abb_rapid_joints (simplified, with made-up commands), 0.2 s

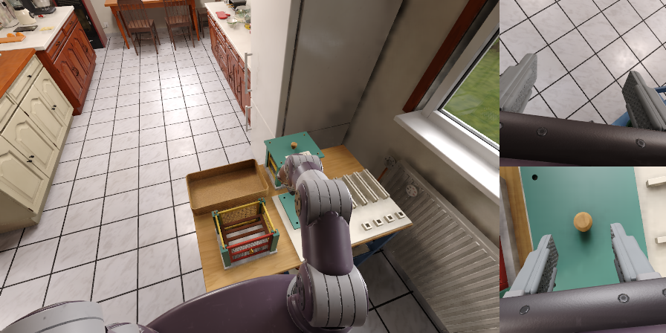R joints 17 65 41 44 119 -37 125, 493 -443 915, -1 -54 -84, -100 -1 1, 59. L joints 104 -8 59 132 125 45 -4, 133 437 1121, 47 49 -73, 72 -69 0, 94. Torso joints 905. Base. Camera 17 -24 1778, 63 -19 -76, -29 -96 0
T_ROB_R: MoveAbsJ [17.0,64.8,40.8,44.3,119.2,-36.6,124.7], v10, fine, tool0;
T_ROB_R: g_MoveTo 58.8;
T_ROB_L: MoveAbsJ [103.5,-7.8,59.4,131.7,125.5,44.8,-4.0], v10, fine, tool0;
T_ROB_L: g_MoveTo 94.0;
Set_torso [905.2];
Set_base [0.0,0.0,0.0];

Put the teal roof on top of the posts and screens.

T_ROB_R: MoveAbsJ [17.2,70.4,39.2,40.3,117.8,-35.9,125.7], v150, fine, tool0;
T_ROB_L: MoveAbsJ [103.5,-7.8,59.5,131.7,125.6,44.8,-4.1], v10, fine, tool0;
